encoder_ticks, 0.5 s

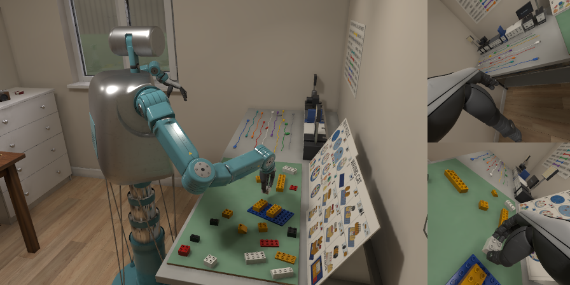R joints 14 52 -15 96 70 -57 -25, 456 -347 75, -2 5 -100, 82 57 2, 26, tips 15 25 124, 24 65 126, 7 66 125. L joints -52 69 67 130 73 -69 22, 350 446 276, 0 0 -100, -100 0 0, 96, tips 15 12 123, 21 -106 124, 4 -106 125. Torso joints 382. Base. Camera -228 -1336 781, 38 84 -39, 90 -43 -3
2205,2643,1874,3142,2848,1400,1767,26,15,25,124,24,65,126,7,66,125,1458,2829,2807,3528,2883,1257,2294,96,15,12,123,21,-106,124,4,-106,125,382,0,0,2048

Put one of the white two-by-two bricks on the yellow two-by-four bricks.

1957,2745,2078,3161,2980,1462,1761,11,18,53,115,21,49,121,6,54,121,1459,2830,2807,3528,2884,1256,2294,96,15,12,123,21,-106,124,4,-106,125,382,0,0,2048
